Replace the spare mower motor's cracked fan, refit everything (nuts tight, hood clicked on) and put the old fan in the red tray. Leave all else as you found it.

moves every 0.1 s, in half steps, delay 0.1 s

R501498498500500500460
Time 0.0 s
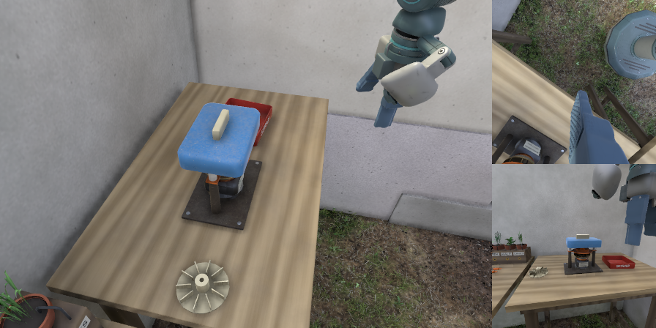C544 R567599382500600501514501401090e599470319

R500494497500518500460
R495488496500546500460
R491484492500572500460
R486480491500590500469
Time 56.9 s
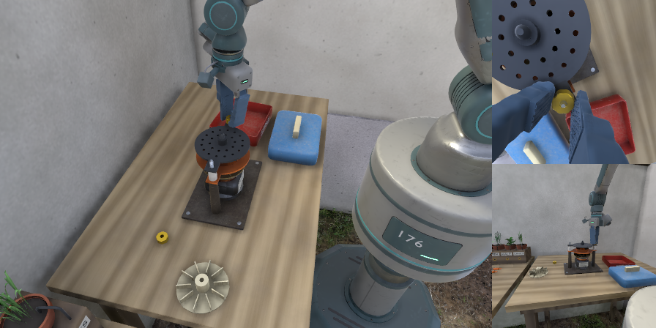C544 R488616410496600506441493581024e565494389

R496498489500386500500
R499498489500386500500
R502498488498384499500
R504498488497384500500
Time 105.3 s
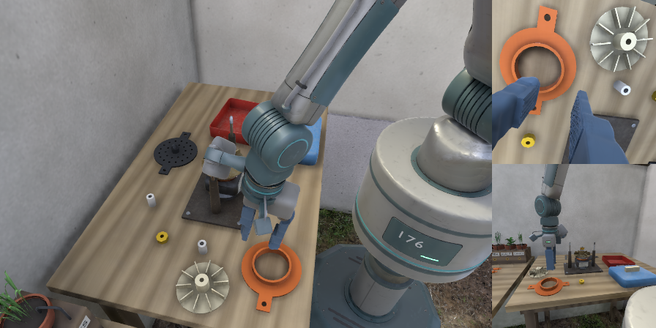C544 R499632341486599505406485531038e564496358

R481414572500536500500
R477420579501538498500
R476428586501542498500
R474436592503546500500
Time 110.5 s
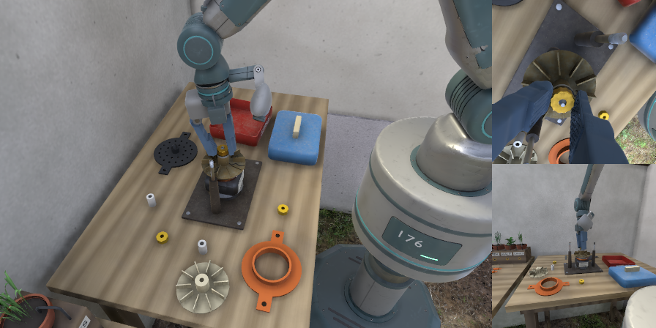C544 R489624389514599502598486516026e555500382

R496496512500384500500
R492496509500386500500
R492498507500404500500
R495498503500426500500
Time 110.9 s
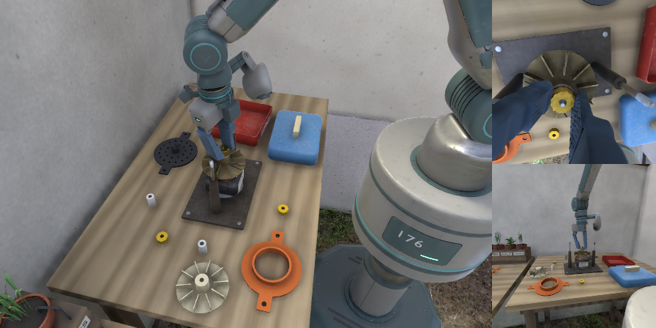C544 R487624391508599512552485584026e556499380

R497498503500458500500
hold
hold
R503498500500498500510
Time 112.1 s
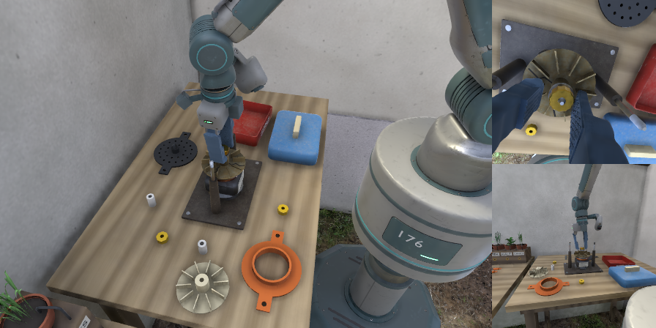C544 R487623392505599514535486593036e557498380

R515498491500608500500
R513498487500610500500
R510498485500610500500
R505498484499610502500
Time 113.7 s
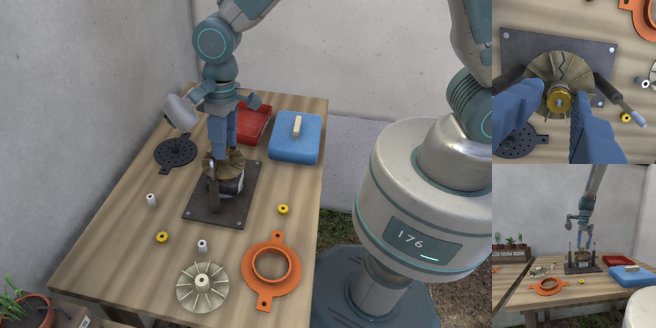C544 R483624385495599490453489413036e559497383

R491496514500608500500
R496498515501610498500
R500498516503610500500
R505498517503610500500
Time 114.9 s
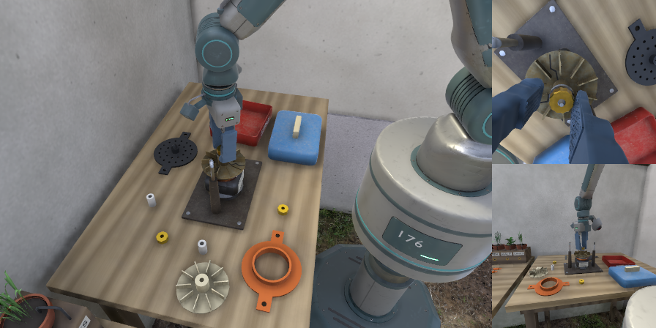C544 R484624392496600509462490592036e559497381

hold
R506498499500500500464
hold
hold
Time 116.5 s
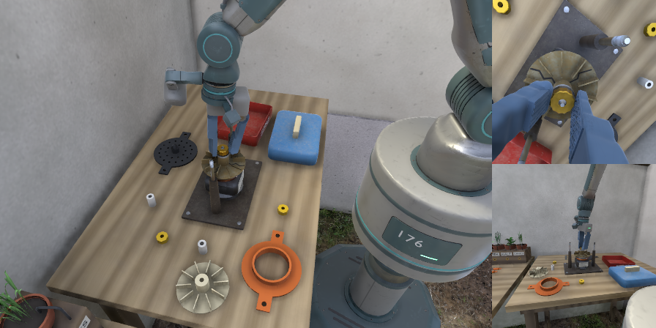C544 R482624388490600499401490489026e560497382

R513496487499386502500
R514496489497386500500
R518496491497386500500
R518496494497386500500
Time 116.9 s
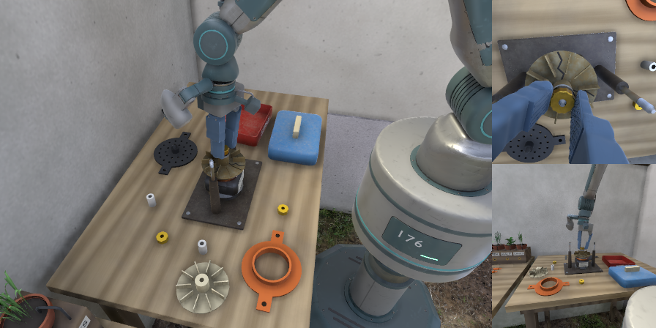C544 R483624385495600492453491412026e559497383

R518496497497386500500
R518496499497386500500
R517496504498384499500
R515496507498384499500
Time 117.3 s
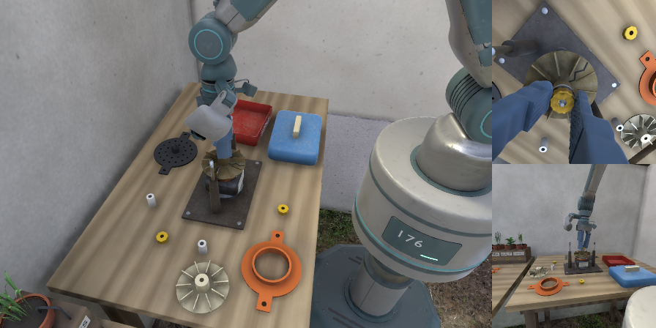C544 R486624385502600491526491404026e558498383

R514496509498386499500
R511496512498386499500
R508496512498384499500
R506496512498384499500
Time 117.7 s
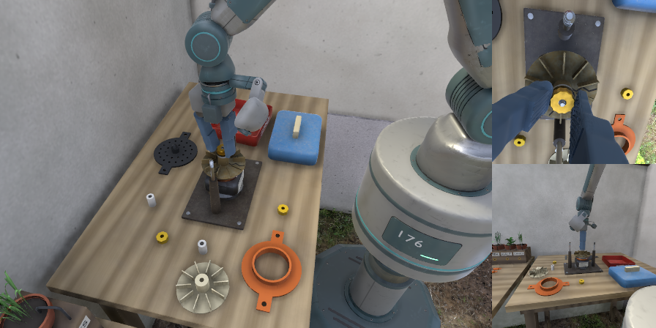C544 R488624387508600496590491458026e557499383

R501496514500386500500
R500496513500386500500
R496496512500384500500
R494496511500388500500
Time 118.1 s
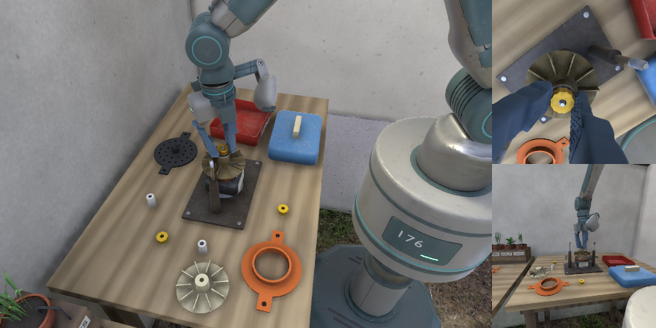C544 R488624390508600505586491551026e557499382

R494496508500404500500
R495496503500426500500
R499496502502458501500
hold
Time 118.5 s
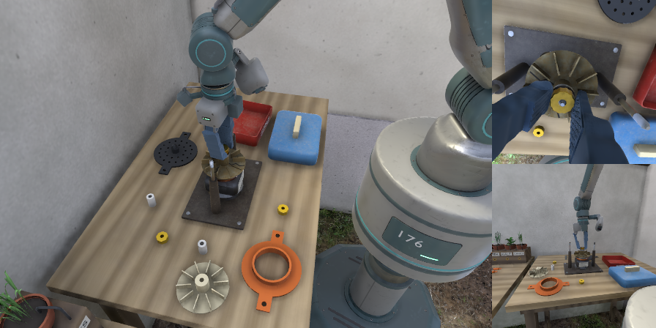C544 R486624392504600509536490593026e558498381

R503496500500498500500
hold
hold
R503498500500500500510
hold
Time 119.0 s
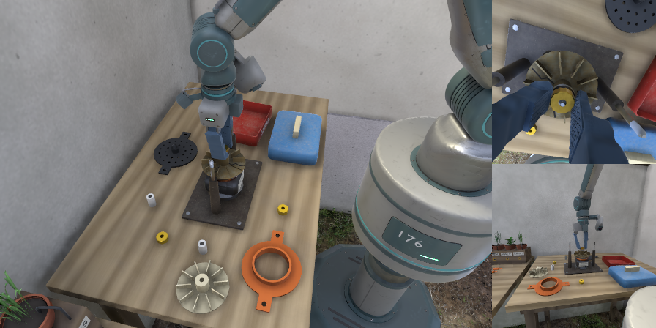C544 R486624392503600510525490596026e558498381

hold
hold
R503498500500504500500
R507496501500524500500
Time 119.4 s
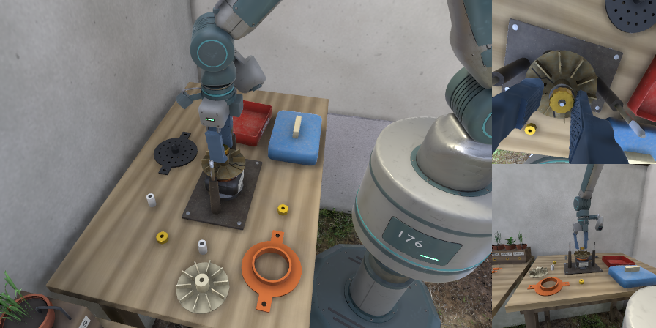C544 R486624392503599510525490596036e558498381

R510496500500548500500
R513498497499580502500
R516498493499606502500
R514498489500616500500
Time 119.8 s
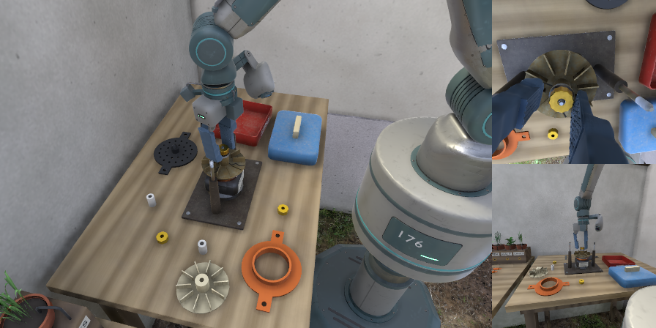C544 R488624391506600507565491576036e558498381

R511496486500618500500
R507498485500618500500
R504498485500618500500
R500498484500618500500
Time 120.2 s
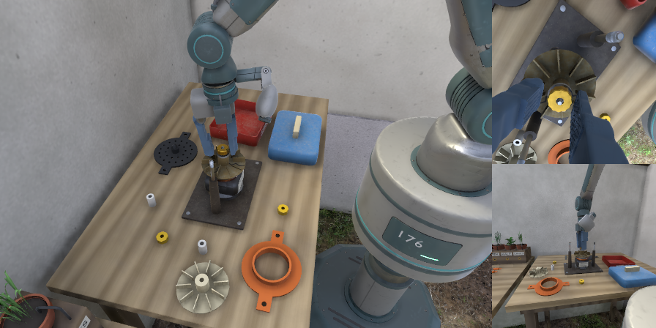C544 R489624388509600500600491497036e558498382

R495496483500618500500
R493496487499616502500
R490498490500616503500
R488498493502618501500
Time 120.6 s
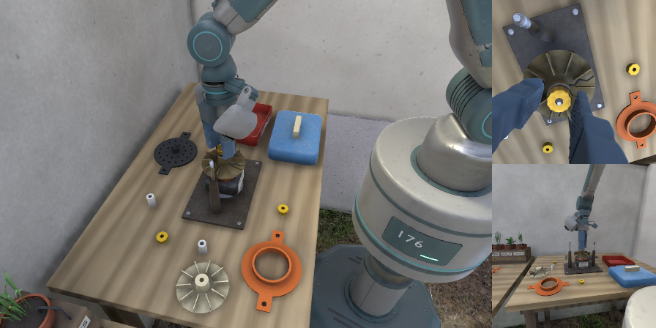C544 R488623385506600494569491428036e558498383

R487498494500618500500
R486498499500618500500
R486498504502618501500
R487498507502618501500
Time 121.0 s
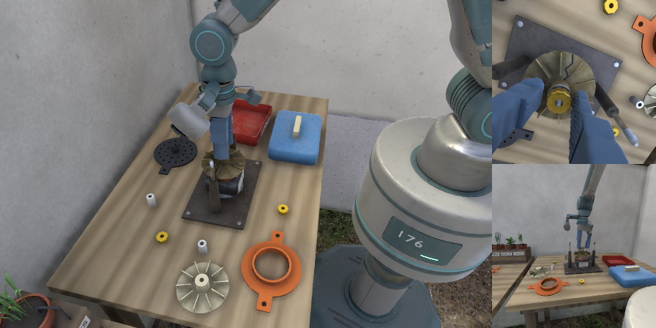C544 R484624384498600492475492403036e558498383

R490496510500618500500
R491496514501618498500
R495498516501616498500
R497498516503616500500
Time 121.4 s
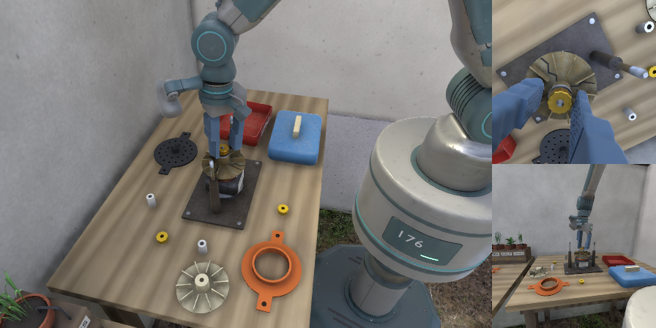C544 R482623386494600496414493449036e559497382

R502498517503618500500
R505498517501618498500
R509498518500618500500
R513498516500618500500
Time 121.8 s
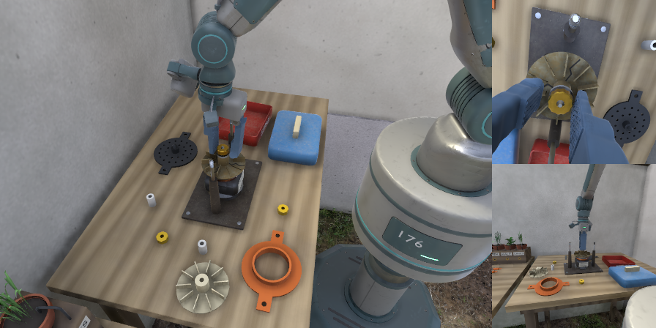C544 R481624390494600503410494544036e558498382

R515496510501614498500
R513498506501592498500
R510498500501564498500
R508498499500532500500
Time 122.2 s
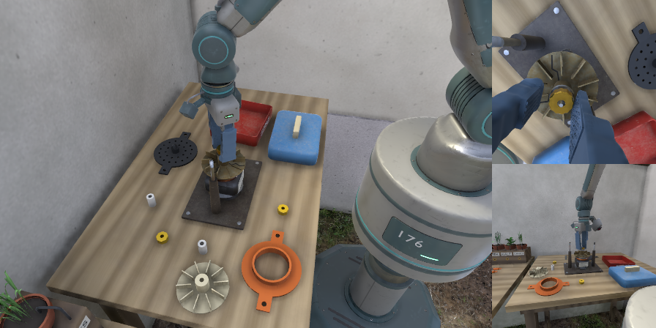C544 R484624392498600506465494593036e558498382

R506498499500510500500
hold
hold
R504498498500498500464
hold
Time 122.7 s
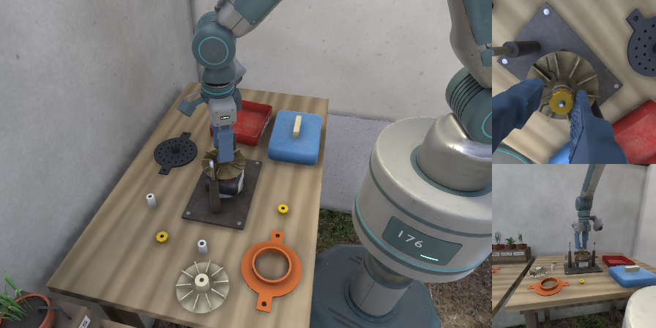C544 R484624392498600506474493596036e558498382

hold
hold
R503498500498494499500
R501496498498470499500
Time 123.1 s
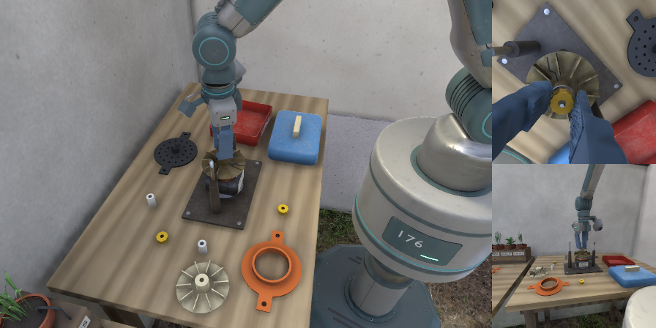C544 R484624392498600507474493596026e559498382

R497496497497442500500
R495496493497414500500
R495496491499394502500
R496496489499386502500
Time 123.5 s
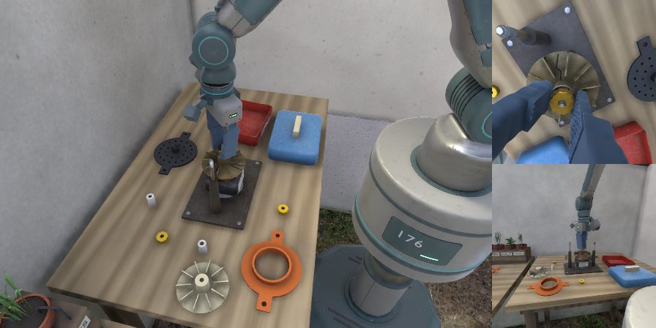C544 R483624391496600505438493578026e559498382

R499496486497386500500
R501496486497384500500
R504496485497384500500
R507496485500384500500
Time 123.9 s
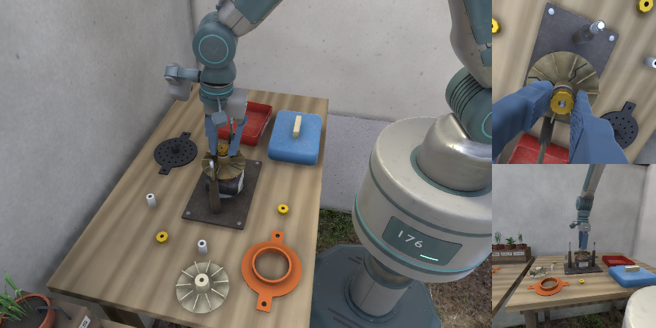C544 R482624389493600500400493504026e559497382

R509496486499386502500
R512496489497386500500
R513496490498386499500
R515496491499386502500
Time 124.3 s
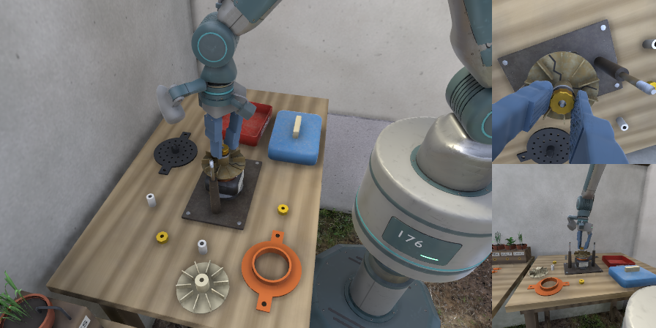C544 R483624386496600496433494426026e559497382

R517496495497386500500
R517496498498386499500
R517496501498386499500
R516496503497384500500
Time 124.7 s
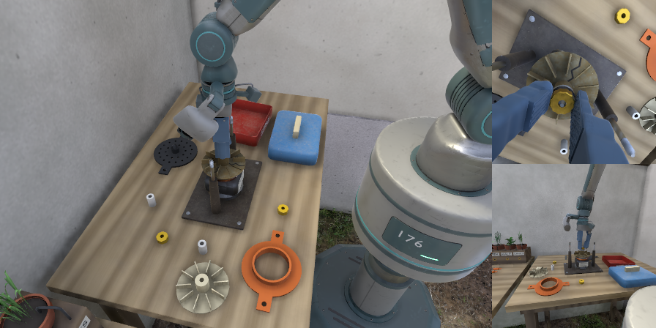C544 R486624385501600494512494401026e559498382

R515496504498384499500
R512496507498386499500
R511496509498386499500
R508496512498386499500
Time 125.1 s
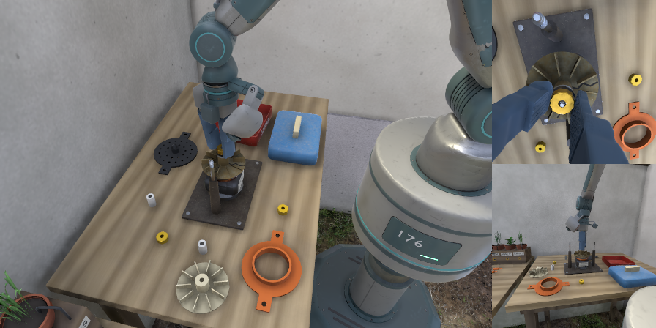C544 R488624386505600497577494437026e558498382

R506496512498384499500
R503496513498384499500
R501496511500386500500
R497496510500386500500
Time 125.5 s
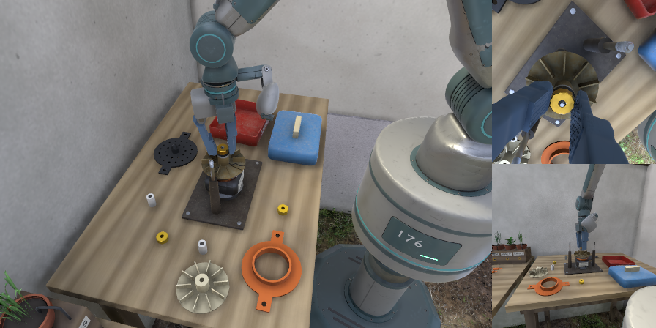C544 R488624390506600502596494529026e558498382

R495496509500388500500
R495496506500404500500
R497496503500426500500
R500496500500458500500
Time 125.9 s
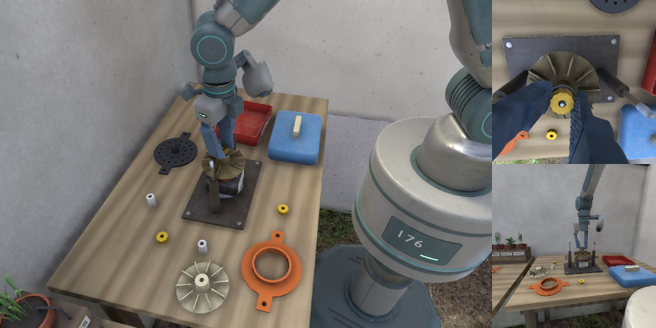C544 R487624392503600506546494589026e558498382

R503496500
R504496498500498500500
hold
R506496499500500500510
hold
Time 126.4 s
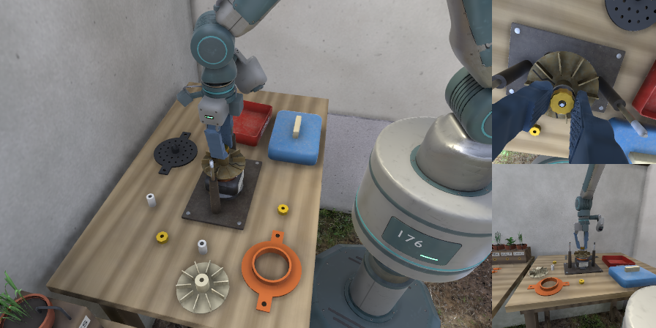C544 R486624392502600506528494596026e558498382

hold
R501498498
R500498500500504500500
R503498500499520502500
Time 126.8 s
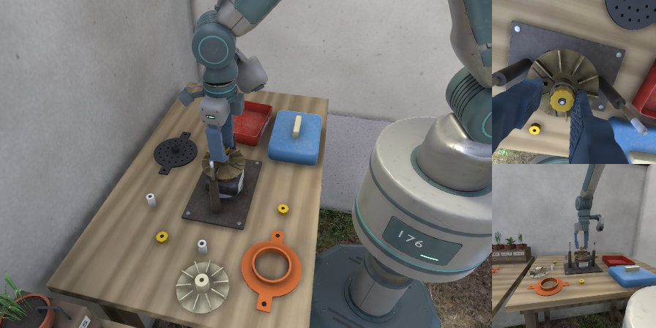C544 R487623392502600506528493596036e559498382

R507498501499542502500
R511498499500572500500
R512498494500594500500
R513498490500604500500
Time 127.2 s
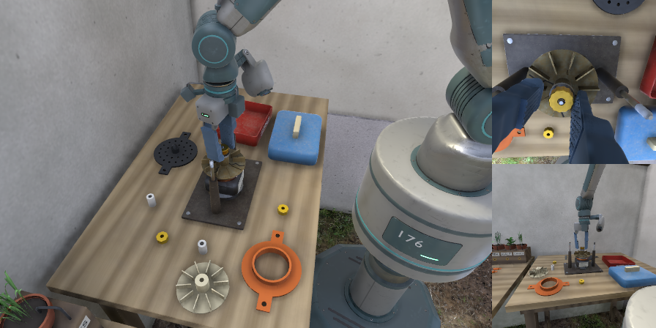C544 R488623392504600505556494583036e559498382

R512496489500606500500
R507496488500604500500
R504498485500604500500
R501498486500604500500
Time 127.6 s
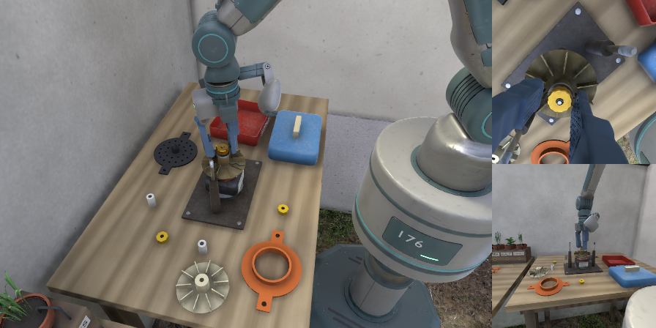C544 R489623389506600501598494519036e559497382

R500498484500604500500
R497498487500604500500
R493498489500604500500
R491496492500604500500
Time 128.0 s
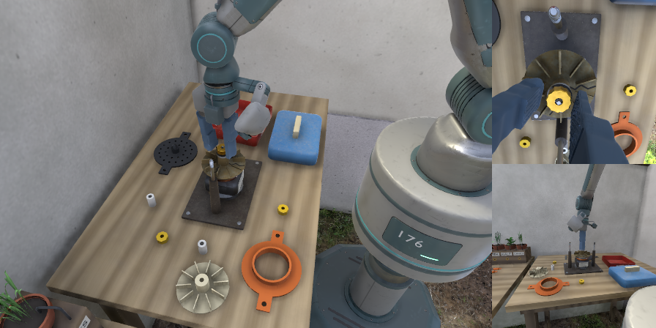C544 R489624386505600497582494443036e559498382

R491496492500600500500
R493498497502580501500
R495498503502556501500
R497498503500528500500
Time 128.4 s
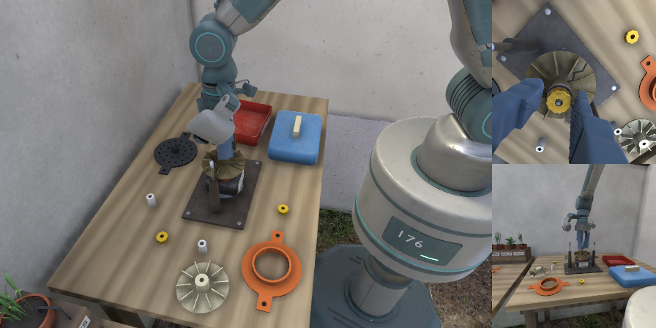C544 R486624384502600495525494403036e558498382

R500496503499508502500
hold
hold
R503498500500500500464
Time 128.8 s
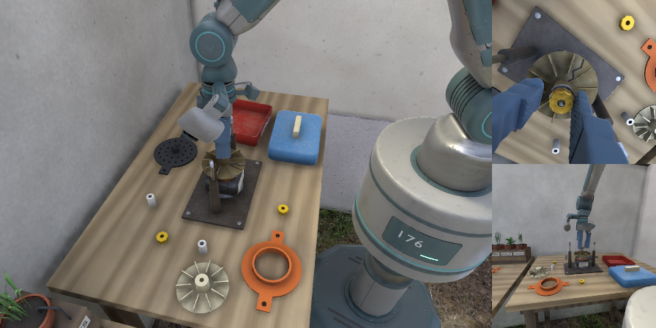C544 R486623385501600494512494401036e559498382

hold
hold
hold
hold
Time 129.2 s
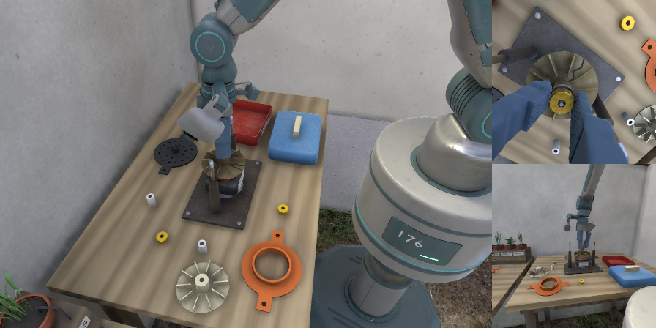C544 R486624385501600494512494401027e558498382

hold
R504496498502494501500
R507496498502470501500
R510496500500442500500
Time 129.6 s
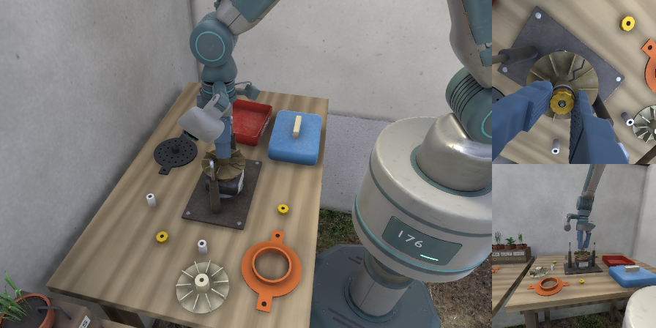C544 R486624385501600494513494401026e559498382

R513496503500414500500
R513496506500392500500
R514494509500384500500
R512494510500382500500
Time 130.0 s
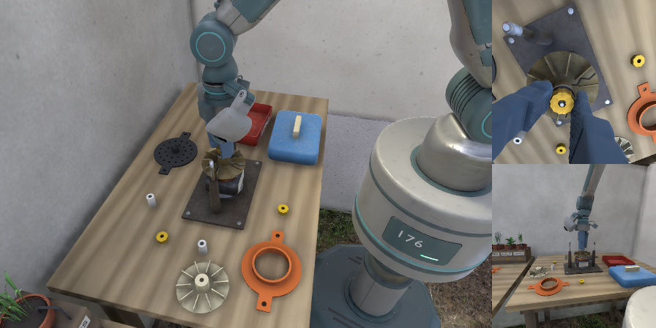C544 R487624386504600496567494426026e558498382

R508494512500382500500
R506494512499382502500
R503494513499382502500
R500492513500382500500
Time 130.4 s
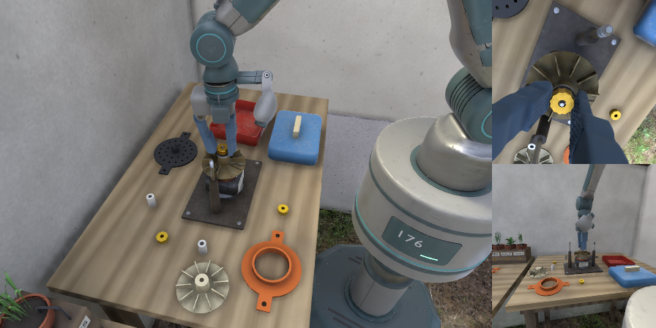C544 R489624389506600500600494504026e559498382

R497492510500382500500
R494494511499386502500
R494496508499402502500
R495496503502426501500
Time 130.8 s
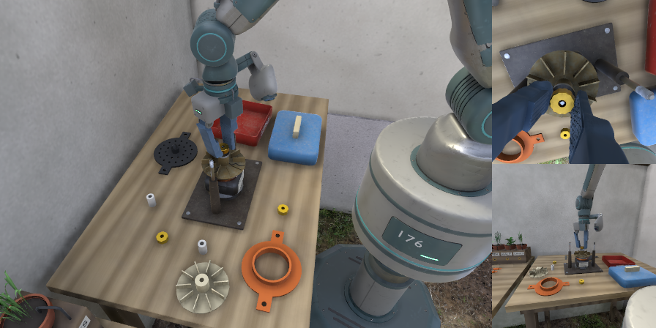C544 R487623391504600504561495579026e559497382

R499496502502458501500
hold
hold
hold
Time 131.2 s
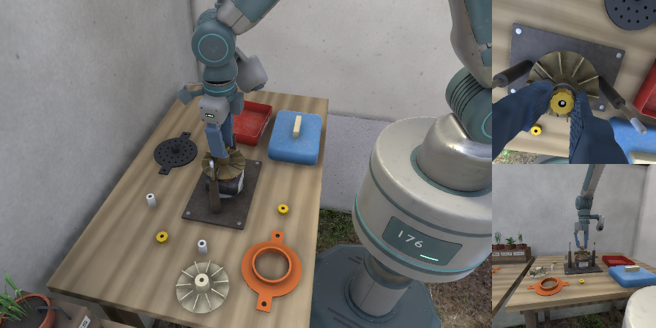C544 R486623392501600506529494596026e559497382

R503476500
R504458501
R516454503500506500500
R532464508500514500500
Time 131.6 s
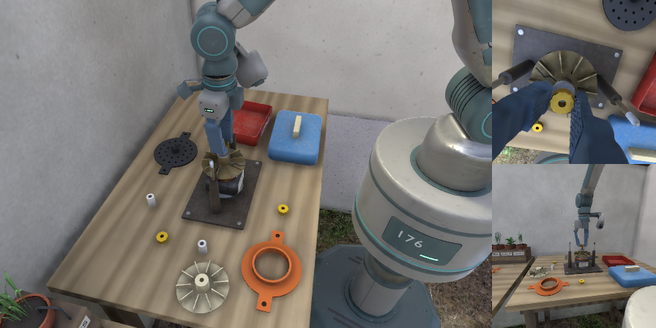C544 R486619392501600506529494595026e561496382

R561488516500526500500
R592512523498538499500
R604538525498544499500
R601558525501544498500
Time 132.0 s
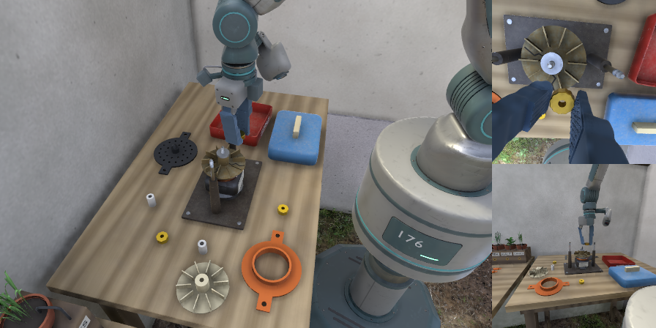C544 R499616395502600505547495588026e571491383

R590580522501538498500
R576592518501532498500
R556598514501524498500
R538598510500516500500
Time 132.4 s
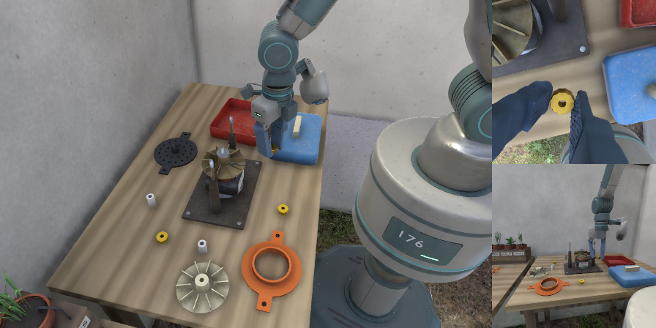C544 R518633399504600504570495571026e570491386

R523582506500508500500
R513558503502504501500
R506536499
R503524500
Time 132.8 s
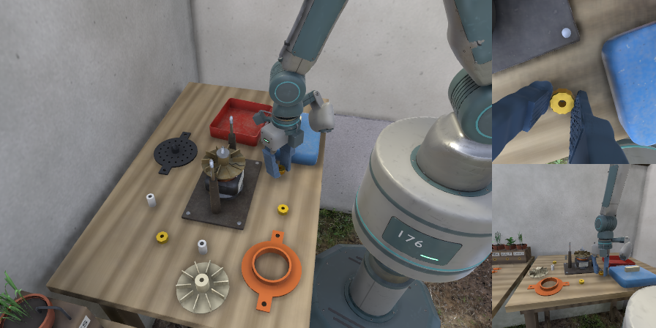C544 R523651401505600504576494565026e557499390

R502516501
R502508501
hold
hold
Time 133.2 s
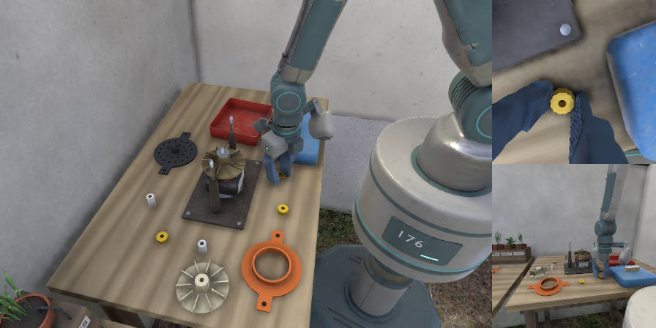C544 R524656401504600504576494564026e554502391

R502502501500500500514
hold
hold
hold
hold
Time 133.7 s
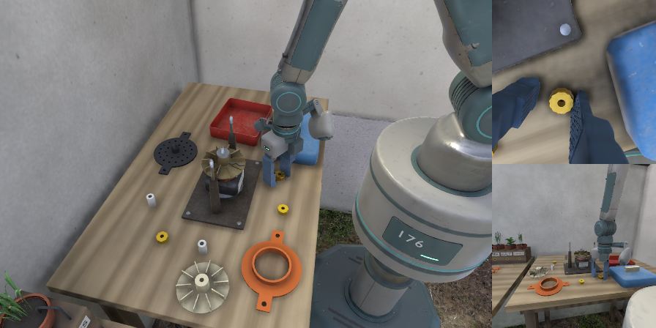C544 R524656401504600504576494564040e554502391

hold
R504500501
R505498504
R505486504
R504466501
R500440497499502502500
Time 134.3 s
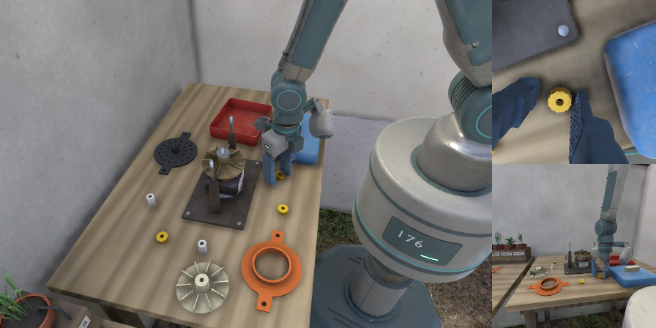C544 R524654401504600504576494565040e555501391

R494412495499508502500
R482394493499516502500
R472390487497524500500
R454396481497536500500
